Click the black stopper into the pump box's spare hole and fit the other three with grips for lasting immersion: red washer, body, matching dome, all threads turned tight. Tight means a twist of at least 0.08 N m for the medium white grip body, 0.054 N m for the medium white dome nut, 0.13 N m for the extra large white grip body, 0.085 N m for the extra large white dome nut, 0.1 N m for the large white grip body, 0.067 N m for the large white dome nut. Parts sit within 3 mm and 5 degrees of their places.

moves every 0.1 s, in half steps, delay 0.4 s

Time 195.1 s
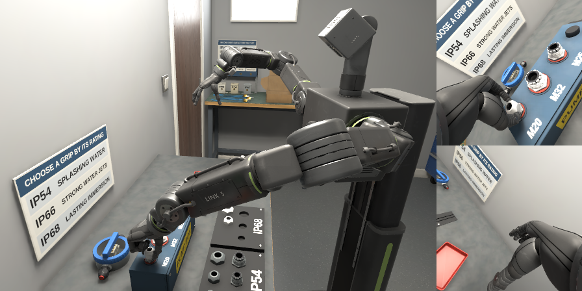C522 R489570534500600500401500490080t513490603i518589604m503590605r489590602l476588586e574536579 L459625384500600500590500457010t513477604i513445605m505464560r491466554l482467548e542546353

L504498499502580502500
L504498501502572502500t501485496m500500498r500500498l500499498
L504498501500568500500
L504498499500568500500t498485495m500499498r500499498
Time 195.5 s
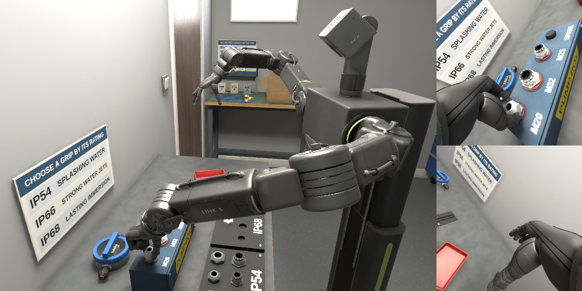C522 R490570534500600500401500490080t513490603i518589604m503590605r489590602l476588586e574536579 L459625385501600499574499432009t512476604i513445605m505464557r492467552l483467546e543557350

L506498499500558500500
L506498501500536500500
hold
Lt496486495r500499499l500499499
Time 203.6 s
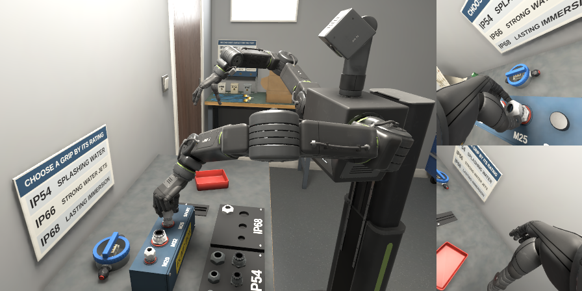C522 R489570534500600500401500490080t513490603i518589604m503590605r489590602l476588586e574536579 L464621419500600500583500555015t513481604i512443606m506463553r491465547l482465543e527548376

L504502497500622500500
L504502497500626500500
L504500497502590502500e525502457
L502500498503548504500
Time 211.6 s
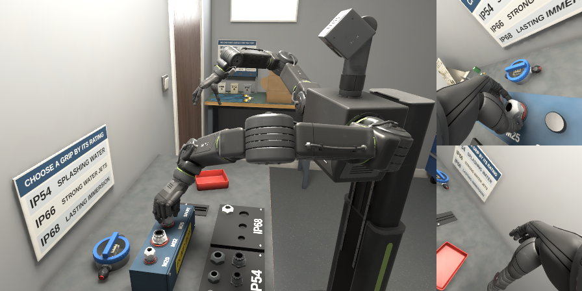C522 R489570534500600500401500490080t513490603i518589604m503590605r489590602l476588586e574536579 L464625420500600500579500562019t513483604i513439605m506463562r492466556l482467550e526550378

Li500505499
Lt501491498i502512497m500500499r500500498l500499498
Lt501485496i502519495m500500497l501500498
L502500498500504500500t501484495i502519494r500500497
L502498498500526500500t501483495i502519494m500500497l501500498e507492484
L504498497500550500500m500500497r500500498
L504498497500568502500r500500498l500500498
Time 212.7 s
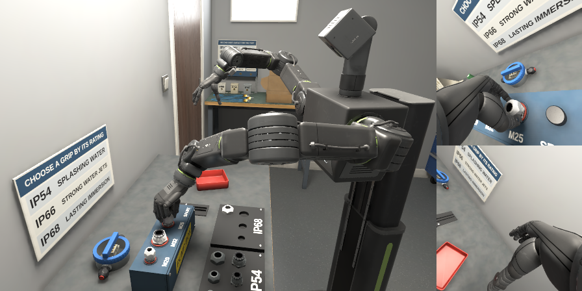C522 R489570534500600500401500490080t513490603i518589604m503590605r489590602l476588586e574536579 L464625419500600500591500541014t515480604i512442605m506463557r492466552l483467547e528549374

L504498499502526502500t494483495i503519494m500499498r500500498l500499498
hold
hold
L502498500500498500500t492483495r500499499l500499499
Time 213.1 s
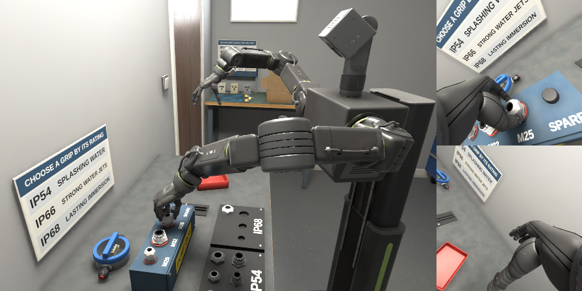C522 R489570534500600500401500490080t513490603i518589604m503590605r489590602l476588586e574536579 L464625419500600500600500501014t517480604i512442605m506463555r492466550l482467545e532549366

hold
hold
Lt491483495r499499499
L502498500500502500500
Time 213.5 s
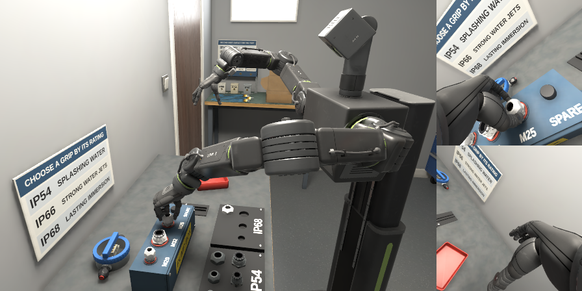C522 R489570534500600500401500490080t513490603i518589604m503590605r489590602l476588586e574536579 L464625419500600500600500499015t518480604i512442605m506462553r492466549l482466543e532549365

L502498500500500500500t495491498i502510498
L502498500500496500500t501500500i500501500r501501501
L504488499t500501500i500499500
L504470501500498500500t500501500i500498500
L507458503t499502500i500498500
L511460506500502500500t500503500i500498500
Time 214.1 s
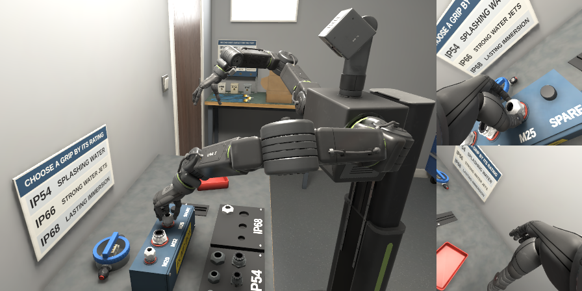C522 R489570534500600500401500490080t513490603i518589604m503590605r489590602l476588586e574536579 L464625419500600500600500500015t517480604i512442605m506462553r491465547l482465543e532549366

L523472514500504500500t498509500i500492500m500501504r499500503l500501501
L538478530500506500500t496509500i500491500m500500505r499501503l500502504
L558488548500506500500i501493500m500500505e498482513
L577502565500506500500t497503500m499500505r500500504e492486522
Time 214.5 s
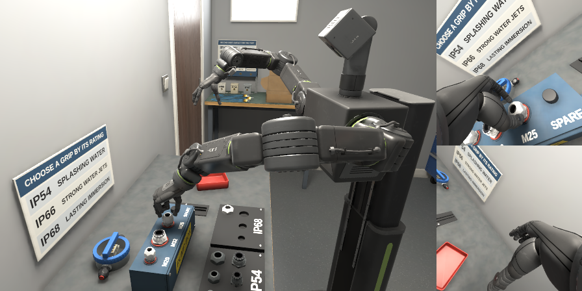C522 R489570534500600500401500490080t513490603i518589604m503590605r489590602l476588586e575536579 L465620420500600500600500502018t518482604i512439606m506462553r492466548l482465543e533546365

L591516577500506500500t498501500m499501504l501500504e485494529
L598526581m500501503e478506537
L598534581500506498500m500500502r500500502l500500502e473514544
L598540579500506498500l500500501e469522554
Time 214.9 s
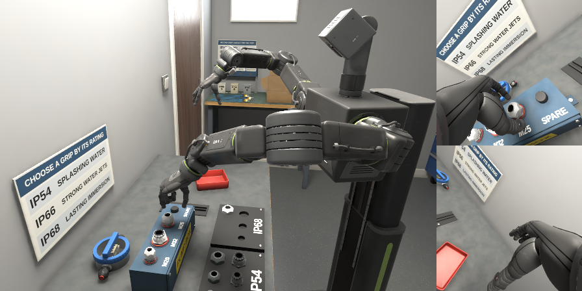C522 R489570534500600500401500490080t513490603i518589604m503590605r489590602l476588586e574536579 L470617424500600500600500499031t515490604i512431606m506463558r492467551l482467546e533544365

L596544578500506498500e467528565
L593548576502506500500e468534569
L584550570502506500500
L572548560
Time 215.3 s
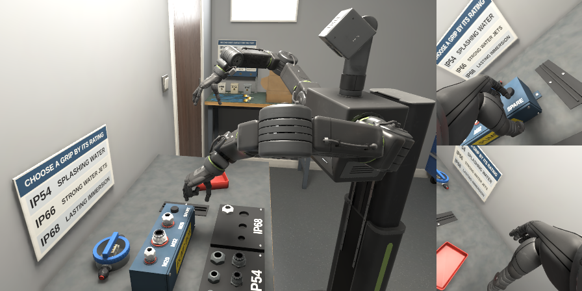C522 R490570534500600500401500490080t513490603i518589604m503590605r489590602l476588586e574536579 L486621438499600500600501496032t513491604i513430606m505464562r492466554l482467549e530544372

L555540543500504500500
L535528526500506500500
L518518511
hold
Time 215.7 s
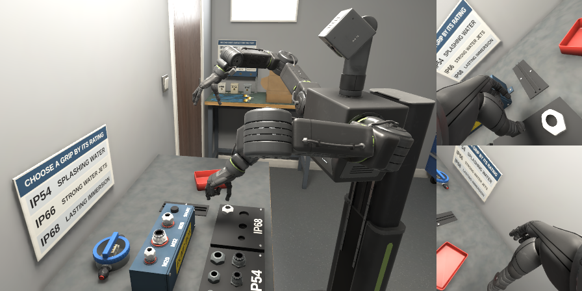C522 R489570534500600500401500490080t513490603i518589604m503590605r489590602l476588586e574536579 L504631453500600500600500492032t513491604i513430606m505463562r492467555l482467550e523552386

L504502499
hold
hold
L500514500t500497500i500502500
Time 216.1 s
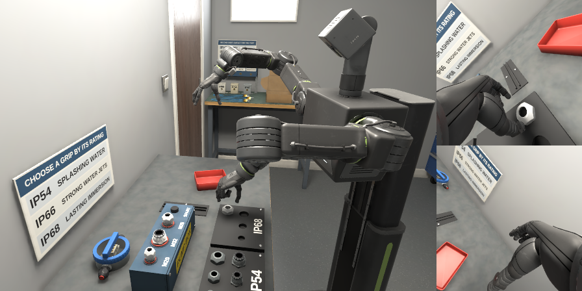C522 R489570534500600500401500490080t513490603i518589604m503590605r489590602l476588586e574536579 L509636458500600500599500489032t513491604i513430606m505463562r492467555l482467550e522555390

L500528502t500491500i500508500m500500499r500500499l500500499
L500538502t500497500i500502500m500501500r500499500l500500501e496526511
L502538500t500501500i500499500m500500501e497524515
L502532498m500500501r500500501l500500501
L502524498
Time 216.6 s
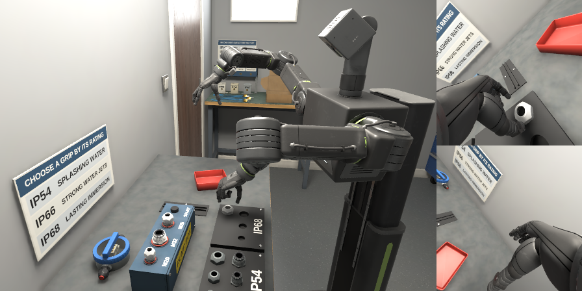C522 R490570534500600500401500490080t513490603i518589604m503590605r489590602l476588586e574536579 L509636458500600500599500489031t513491604i513431606m505463562r492467555l482467550e522556390

L504514499
hold
hold
L502500498
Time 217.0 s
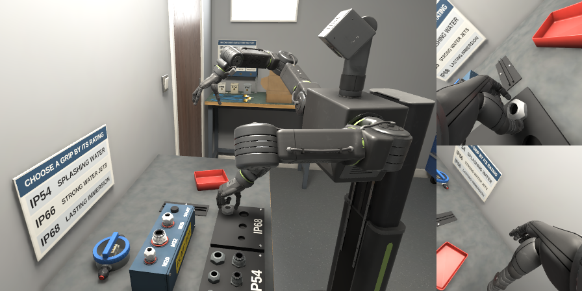C522 R489570534500600500401500490080t513490603i518589604m503590605r489590602l476588586e574536579 L509644459500600500599500489029t513489604i513432606m505464563r492466556l482467550e521561392

hold
Lt500496500i500503500
Lt500494500i500505500
hold
Lt500495500i500506500
Lt500499500i500503500
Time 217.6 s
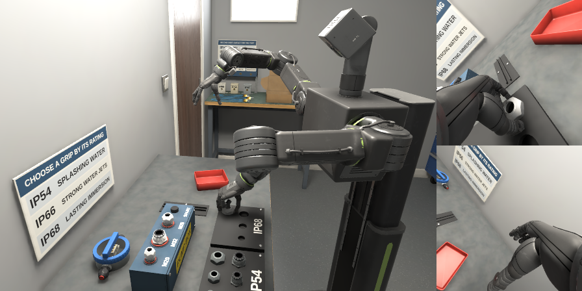C522 R489570534500600500401500490080t513490603i518589604m503590605r489590602l476588586e574536579 L509645459500600500599500489029t513490604i513432606m505463563r492466556l482467550e521562392

Lt500497500i500505499m500500499r500500499l500500499
Lt500492499i501509498m500500497r500500498l501500498
Lt500487498i501512498r500500497
L502496498500498500500t501487498i501511498m500500497l501500498
L502488498500492500500t501486498i501512498m500500497r500500498l501500498
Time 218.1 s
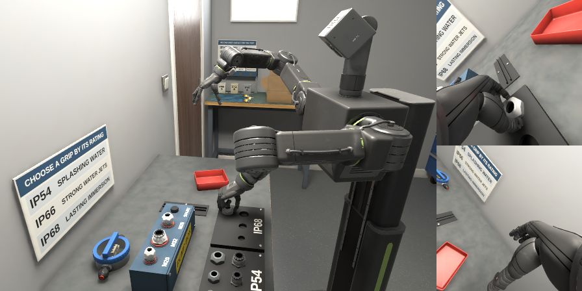C522 R489570534500600500401500490080t513490603i518589604m503590605r489590602l476588586e574536579 L509645459500600500599500489022t513485605i513436606m505464563r492466556l482467550e521562392

L497476494500486500500r500500498
L486462480500480500500m500500497r500500498l500500498
L470450461500476500500t501488497r500500498l500500498
L454440439500472500500e514450453
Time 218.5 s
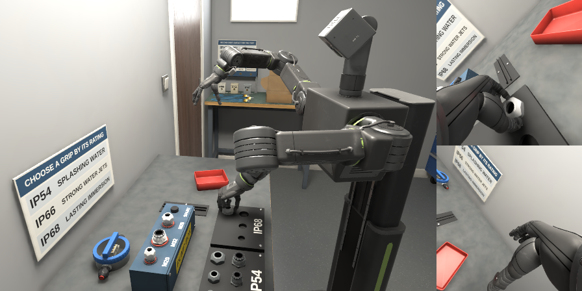C522 R489570534500600500401500490080t513490603i518589604m503590605r489590602l476588586e574536579 L509645459500600500599500489021t512484605i513438605m505463560r492466553l483467548e521562392

L441436423500472500500m500500498r500500498l500500498e520428454
L433436415500472500500e525424451
L428438410500472500500e529440446
L426442408500472500500m500499498r500499498l500499499e530456444
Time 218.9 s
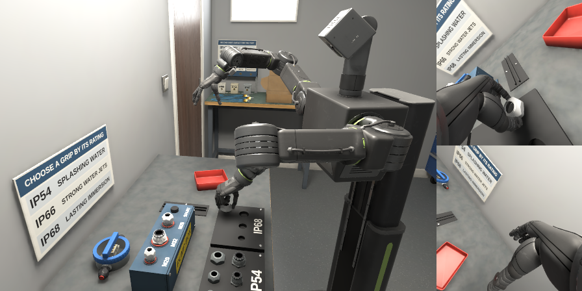C522 R489570534500600500401500490080t513490603i518589604m503590605r489590602l476588586e574536579 L506638455500600500600500502020t513484605i513438605m505463556r492467551l483467546e522556388

L426446406500472500500
L426450406500472500500
L425454404500470500500
L423458402498470502500r499499499l500499499
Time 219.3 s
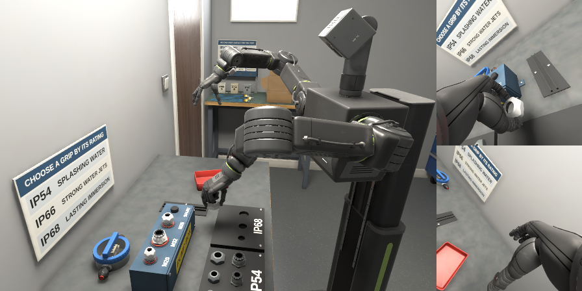C522 R489570534500600500401500490080t513490603i518589604m503590605r489590602l476588586e574536579 L495628442500600500599500517020t513484604i512438605m505463555r492467549l482467544e526547380

L423464402498472502500e517492472
L425474402498472502500e511498482
L428484408498472500500
L441500425500472500500
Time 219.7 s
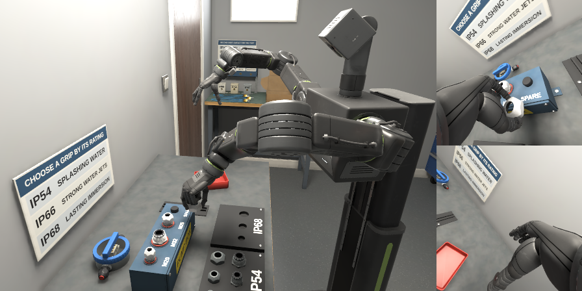C522 R489570534500600500401500490080t513490603i518589604m503590605r489590602l476588586e574536579 L480619424501600501593499536021t513484604i513438605m505462553r492466548l482466544e532542369

L460512446500472500500
L478522468498472502500
L489526484498474502500
L497518492498480502500
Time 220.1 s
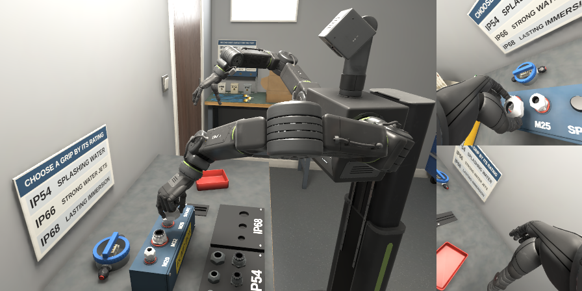C522 R489570534500600500401500490080t513490603i518589604m503590605r489590602l476588586e574536579 L466615407501600500586499552021t513484604i512438605m505462553r491465547l482465543e534542366

hold
hold
hold
L504506499
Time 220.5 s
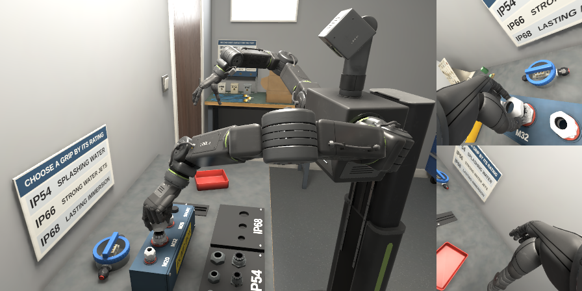C522 R489570534500600500401500490080t513490603i518589604m503590605r489590602l476588586e575536579 L462618402501600500576499565021t513484604i512438605m505462553r491465547l482465543e531546368

L504514499
L504520499
L502522500
L502520500
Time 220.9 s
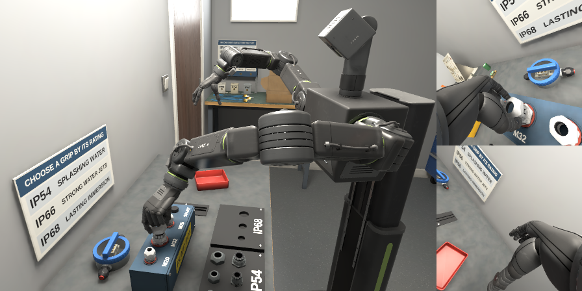C522 R489570534500600500401500490080t513490603i518589604m503590605r489590602l476588586e574536579 L462619401500600500574500567021t513484604i512438605m505462553r491465547l482465543e531546369

L502516500500508500500e500504500
L504510497500546500500
L504504497502590500500e536516432
L504504497502622500500
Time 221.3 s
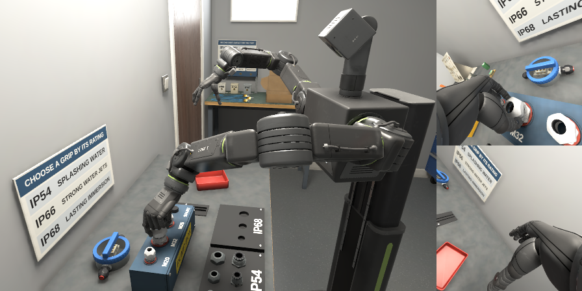C522 R489570534500600500401500490080t513490603i518589604m503590605r489590602l476588586e574536579 L462623402500600500574500567021t513484604i513438605m505462553r491465547l482465543e530548369

L504504497502626502500
L502502498500592502500e531506458
L502502498
hold
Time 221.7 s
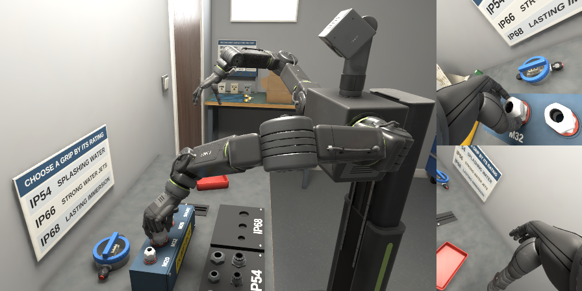C522 R490570534500600500401500490080t513490603i518589604m503590605r489590602l476588586e574536579 L462624402501600500592499540021t512483604i512437605m505462553r491465547l482465543e535550361

hold
hold
L502500498
hold
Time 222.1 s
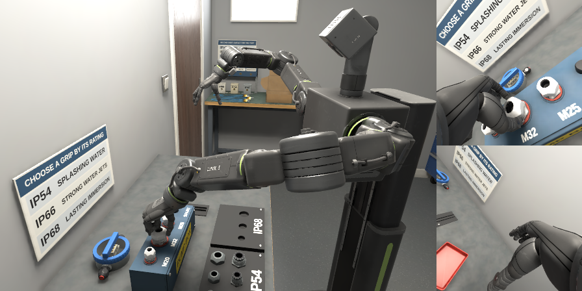C522 R490570534500600500401500490080t513490603i518589604m503590605r489590602l476588586e574536579 L462624402500600499600500493021t513484604i512438605m505462553r491465547l482465543e539550355

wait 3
L502500500
hold
hold
Lt500488498r500499500
L502502498500504500500t500494499i501506499
L504504499500506500500t500501500i500499500r500501500
L514504499r500501500
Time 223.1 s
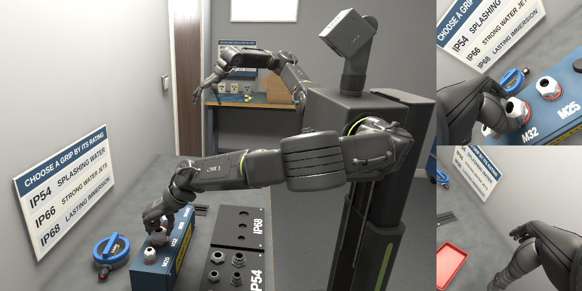C522 R490570534500600500401500490080t513490603i518589604m503590605r489590602l476588586e574536579 L462624402500600500600500491021t513484604i512438605m505462553r491465547l482465543e539550355

L525502504t500502500i500498500
L533500514t500503500i500499500
L537500524t500504500i501501500
L545500522t500505500i501501500m500501504r500500503l500502502
L552500509i501505500m500500505r500501503l500501504
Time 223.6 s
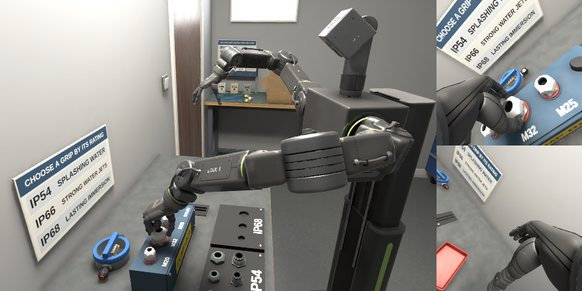C522 R489570534500600500401500490080t513490603i518589604m503590605r489590602l476588586e574536579 L463624402500600500599500489024t513485604i512434606m505462553r491465547l482465543e539550355

L550500487i500507500m500500505r500501506
L542500466i499508500m500500505l500500502
L523500447m500501504l500500501
L503500440i498502499m500501504r500500503l500500501e529514470
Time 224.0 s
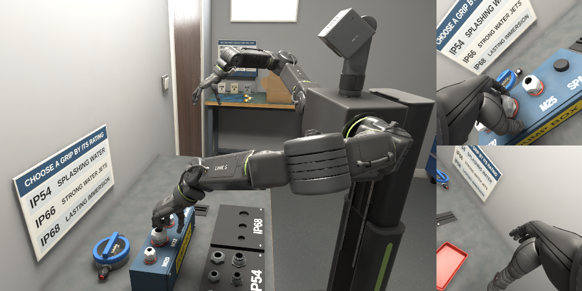C522 R489570534500600500401500490080t513490603i518589604m503590605r489590602l476588586e575536579 L470624406500600499599500488033t513490604i514425605m505463556r492466549l482467544e542550352

L476500447i498498499m500500502r500500502
L457502463i498496500l501500501
L448500491i499495500l501500501
L450500517i499494501l500500501
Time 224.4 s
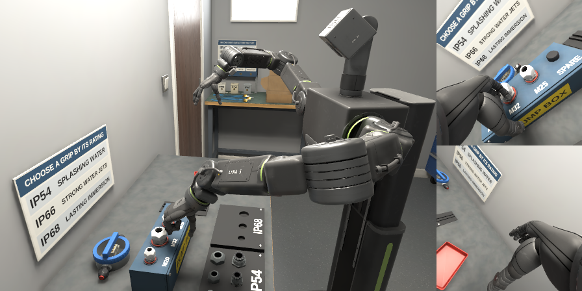C522 R490569534500600500401500490080t513490603i518589604m503590605r489590602l476588586e574536579 L475624400500600500599500488029t513491604i514436605m505464561r492466553l481467547e546551348

L468498538i500495500l500500501
L489498549i501496500l500500501
L511498549l500500501
L526498542
